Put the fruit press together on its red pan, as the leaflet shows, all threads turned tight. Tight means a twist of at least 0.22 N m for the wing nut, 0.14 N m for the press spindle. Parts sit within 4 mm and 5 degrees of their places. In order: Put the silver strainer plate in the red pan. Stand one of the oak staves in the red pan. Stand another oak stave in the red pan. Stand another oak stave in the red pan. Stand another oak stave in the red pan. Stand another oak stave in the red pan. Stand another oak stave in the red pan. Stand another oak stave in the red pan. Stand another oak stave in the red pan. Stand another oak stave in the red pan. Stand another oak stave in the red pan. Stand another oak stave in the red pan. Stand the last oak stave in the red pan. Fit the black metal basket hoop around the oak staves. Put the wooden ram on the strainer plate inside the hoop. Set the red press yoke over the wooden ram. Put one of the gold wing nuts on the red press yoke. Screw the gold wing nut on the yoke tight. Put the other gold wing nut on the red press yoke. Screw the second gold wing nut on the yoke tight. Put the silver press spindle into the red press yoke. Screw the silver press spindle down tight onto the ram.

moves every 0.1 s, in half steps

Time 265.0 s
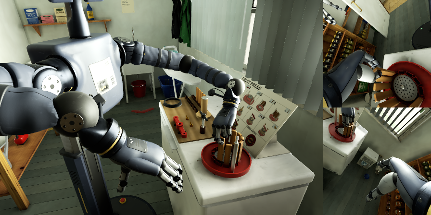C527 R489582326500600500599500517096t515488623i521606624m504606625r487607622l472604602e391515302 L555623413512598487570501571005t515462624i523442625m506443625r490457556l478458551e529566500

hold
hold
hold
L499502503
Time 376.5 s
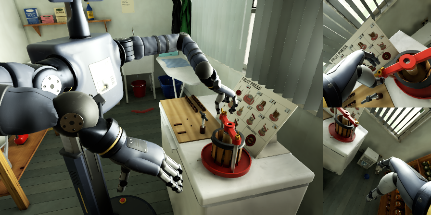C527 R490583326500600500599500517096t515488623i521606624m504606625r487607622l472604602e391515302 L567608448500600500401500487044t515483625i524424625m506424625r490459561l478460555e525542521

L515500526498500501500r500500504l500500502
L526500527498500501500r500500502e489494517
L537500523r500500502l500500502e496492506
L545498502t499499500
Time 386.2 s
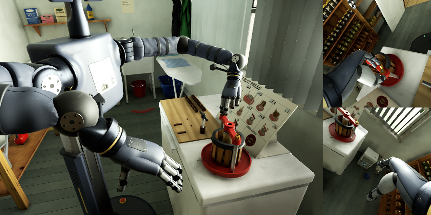C527 R489582326500600500599500517096t515488623i521606624m504606625r487607622l472604602e391515302 L567605446500600500542500591037t519479625i523427626m506427626r490460565l478461559e525546520

L501478497500484500500t490503500
L501476502500476500500i500500499
L501472508500472500500t501499500i500501500
L499466517500468500500
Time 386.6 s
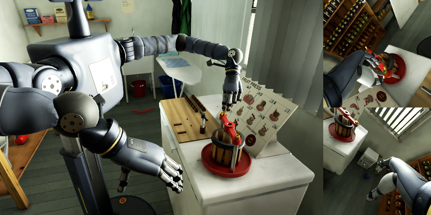C527 R490583326500600500599500517096t515488623i521606624m504606625r487607622l472604602e391515302 L567600446500600500526500596039t512481625i524426625m506427626r490460565l478461559e523543525

L498462524500464500500
L498460526500464500500e470476542
L498458526500464500500t501500500e472478537
L501458527500464500500e469482538
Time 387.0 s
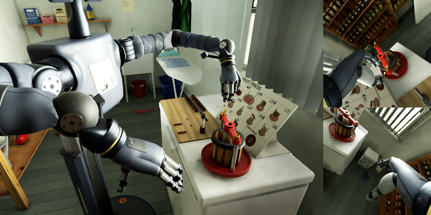C527 R489583326500600500599500517096t515488623i521606624m504606625r487607622l472604602e391515302 L567590452500600500495500600038t515480625i524427626m506427626r490460565l478461559e516539534

L500458530498464501500e468482536
L498458530500464500500
L496460533500464500500
L496460537500462500500
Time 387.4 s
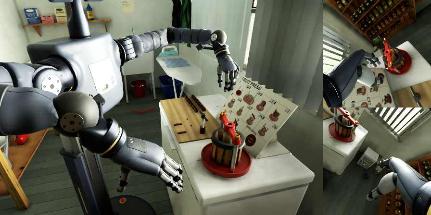C527 R490583326500600500599500517096t515488623i521606624m504606625r487607622l472604602e391515302 L566581459500600499467501595038t515480625i524427626m506427626r490460565l478461559e509535541

L495458540501462502500
L493458541501464502500
L493460542500464500500
L492466545500464500500
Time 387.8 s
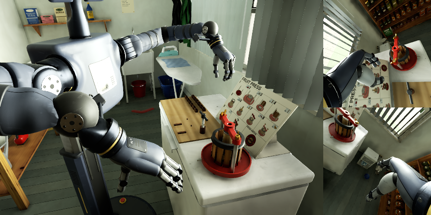C527 R490583326500600500599500517096t515488623i521606624m504606625r487607622l472604602e391515302 L565572469500600499442501581038t515480625i524427626m506427626r490460565l478461559e501535548

L490472544500464500500
L488488538501464502500
L488504534501464502500
L488520527500464500500
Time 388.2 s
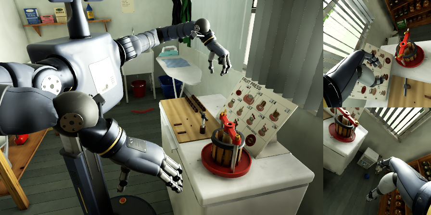C527 R489583326500600500599500517096t515488623i521606624m504606625r487607622l472604602e391515302 L562570476500600499424500565038t515480625i524427626m506427626r490460565l478461559e494537553

L486534522502464499500
L485548518501462502500
L484558514500462500500
L482570510500464500500
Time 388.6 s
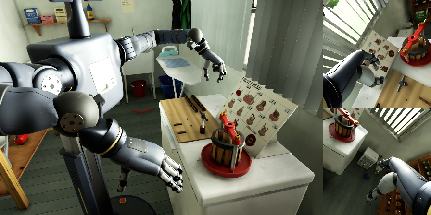C527 R490583326500600500599500517096t515488623i521606624m504606625r487607622l472604602e391515302 L559580481500600499408500540038t515480625i524427626m506427626r490460565l478461559e489540556

L482580508501464502500
L481586506500464500500
L480590505500464500500
L482592502500462500500
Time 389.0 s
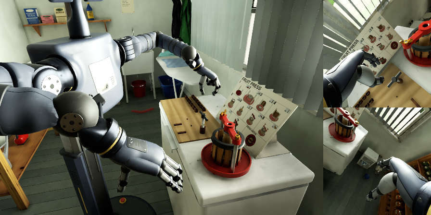C527 R489583326500600500599500517096t515488623i521606624m504606625r487607622l472604602e391515302 L554602482500600500401500510038t515480625i524427626m506427626r490460565l478461559e490542556

L482592502500462500500
L482586504500464500500e539504478
L484580503500468500500e542506473
L491564503500476500500e533508478
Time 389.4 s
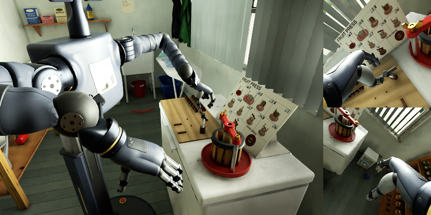C527 R489583326500600500599500517096t515488623i521606624m504606625r487607622l472604602e391515302 L551621483500600500401500485038t515480625i524427626m506427626r490460565l478461559e498543551

L494546502500486500500
L496524501
L498508501
hold
hold
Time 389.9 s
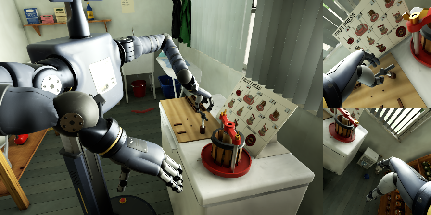C527 R489582326500600500599500517096t515488623i521606624m504606625r487607622l472604602e391515302 L550625483500600500402500481038t515480625i524427626m506427626r490460565l478461559e500545549

L502516499t500496500i500504500m500504500
L503532497500498500500t500494500i500506500m500506500
L501536497t500494500i500506500
L500530500t500495500i500506500m500506500
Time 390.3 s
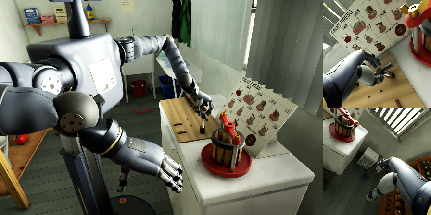C527 R489583326500600500599500517096t515488623i521606624m504606625r487607622l472604602e391515302 L550630483500600500402500480030t515476625i524431626m506431626r490460565l478461559e503546547

L500518500t500495500i500506500m500506500
Lt500495500i500506500m500506500
Lt500495500i500506500m500506500
Lt500500499i500506499m500501499
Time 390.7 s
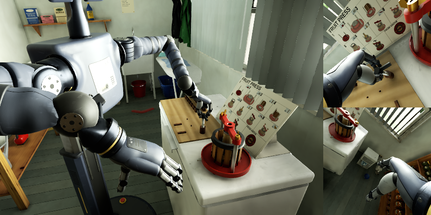C527 R489582326500600500599500517096t515488623i521606624m504606625r487607622l472604602e391515302 L551633483500600500402500480019t515472625i524439626m506437626r490460565l478461559e504547546

Lt500494498i499503499m500503498
Lt501486496i499505498m500506497r500500498l501500498
Lt502479494i498507497m500509496r500500497
Lt502483496i499506498m500508497l501500497
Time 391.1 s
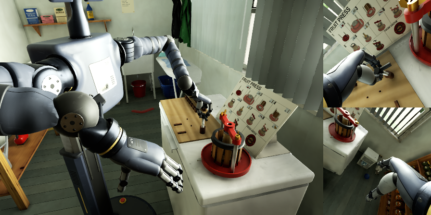C527 R490583326500600500599500517096t515488623i521606624m504606625r487607622l472604602e391515302 L551633483500600500402500480016t515470624i524440625m506438625r491460564l479461558e504547546

Lt501485496r500500497
Li499507498r500500497l501500498
L500496500l500500498
L500478500r499500497l500500498
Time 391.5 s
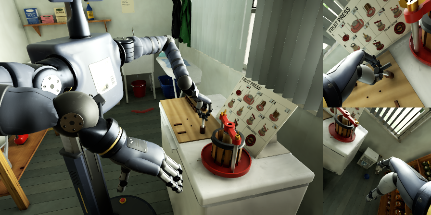C527 R490583326500600500599500517096t515488623i521606624m504606625r487607622l472604602e391515302 L551633483500600500402500480016t515470625i524440626m506438626r491460561l479461555e504547546

L500456500t502484495l500500498
L501434496t502483495i498508497m499509496r500499497l500499498
L501420489500502500500t502481494i498509497m499510496r500499498l500499498
L504412473500504500500t502479493i498510496m500511495e504476499
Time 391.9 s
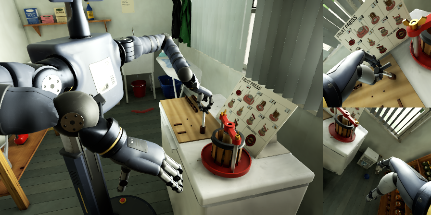C527 R490582326500600500599500517096t515488623i521606624m504606625r487607622l472604602e391515302 L551620482500600499402500480016t515470624i524440625m506438626r490459558l479460553e500544549

L509410459503506501500r500499499l500499499
L512408454503506501500l500499499
L511408452500506500500
L512410447500508500500i498509497r499499499l500499499
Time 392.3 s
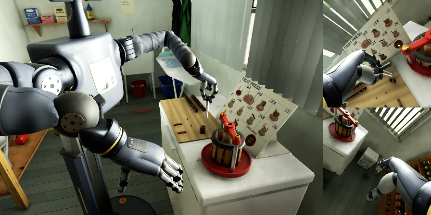C527 R490583326500600500599500517096t515488623i521606624m504606625r487607622l472604602e391515302 L553600472500600500401500485015t515470624i524440625m507438625r490458557l478459552e505539545

L513412445500508500500e537462460
L515418440500506500500e540456455
L520424434500506500500
L524436422500506500500
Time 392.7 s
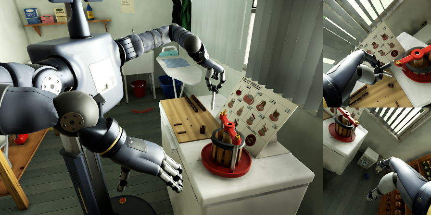C527 R490582326500600500599500517096t515488623i521606624m504606625r487607622l472604602e391515302 L557582459500600500400500490016t515470624i524440625m507438625r490458556l478458551e514530535

L529448416500506500500
L531460411500506500500
L532470409499506498500e541472414
L530488409499506498500e534480421
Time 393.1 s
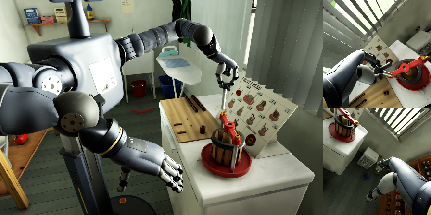C527 R490583326500600500599500517096t515488623i521606624m504606625r487607622l472604602e391515302 L564573439499600501400500495016t515470624i524440625m507438625r490458556l478458551e524523518

L525504420e529494425
L517518445498504501500e519506451
L508522474e509510478
L502514495e504506492
